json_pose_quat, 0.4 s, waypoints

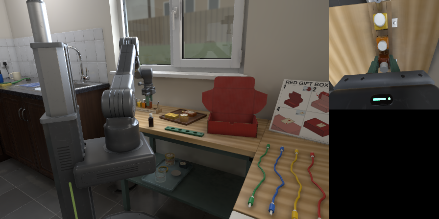R 328 634 822, 0 0 -100, 77 64 0, 28. Base. Camera -2 -811 1208, 28 92 -28, 95 -30 -3
{"arm": {"position": [0.328, 0.634, 0.822], "rotation": [0.001, 0.422, 0.906, -0.001], "gripper": 0.028}, "base": [0.000, 0.000, 0.000]}

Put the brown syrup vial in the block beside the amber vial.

{"arm": {"position": [0.327, 0.634, 0.812], "gripper": 0.019}}
